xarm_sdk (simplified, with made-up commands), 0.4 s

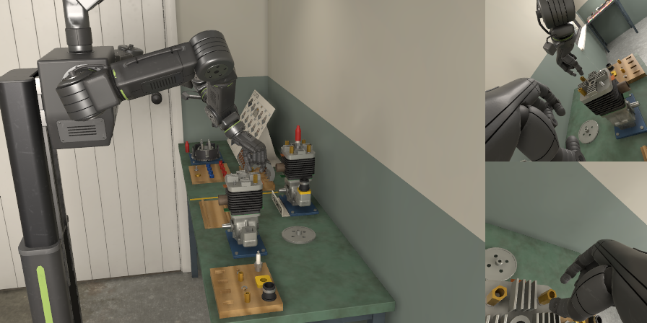R 514 -29 256, 3 -2 -100, 84 -54 4, 12, tips 12 22 105, 13 57 106, 6 37 63, -8 34 56, -18 33 49. L 447 228 313, 12 -29 -95, -35 88 -31, 18, tips 14 -18 90, 14 -60 91, 5 -36 62, -8 -34 55, -18 -32 50. Base. Camera 230 -1392 776, 17 93 -34, 98 -18 -2
right.set_servo_cartesian([513.8, -29.1, 255.7, 177.8, -0.1, 57.2])
right.set_gripper_position(126)
right.move_thumb(12.0, 22.2, 104.8)
right.move_index(12.9, 56.5, 105.5)
right.move_middle(5.6, 36.8, 62.6)
right.move_ring(-8.4, 34.2, 55.7)
right.move_little(-17.7, 33.4, 49.4)
left.set_servo_cartesian([447.2, 228.2, 313.3, -162.0, 0.2, -158.2])
left.set_gripper_position(189)
left.move_thumb(13.8, -17.9, 90.3)
left.move_index(14.0, -60.4, 91.5)
left.move_middle(5.2, -36.5, 62.1)
left.move_ring(-8.4, -34.1, 55.3)
left.move_little(-18.2, -32.5, 49.8)
base.move(0.0, 0.0, 0.0)

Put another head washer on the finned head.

right.set_servo_cartesian([513.5, -27.8, 255.0, 177.8, -0.1, 57.2])
right.set_gripper_position(120)
right.move_thumb(12.2, 22.2, 104.8)
right.move_index(12.9, 56.4, 105.5)
right.move_middle(5.5, 36.9, 62.6)
right.move_little(-17.7, 32.4, 50.3)
left.set_servo_cartesian([446.9, 227.9, 313.5, -162.0, 0.2, -158.2])
left.set_gripper_position(194)
left.move_thumb(13.8, -17.8, 90.3)
left.move_index(14.1, -60.1, 91.4)
left.move_middle(5.2, -36.5, 61.7)
left.move_ring(-8.4, -34.2, 55.3)
left.move_little(-17.4, -32.7, 50.1)
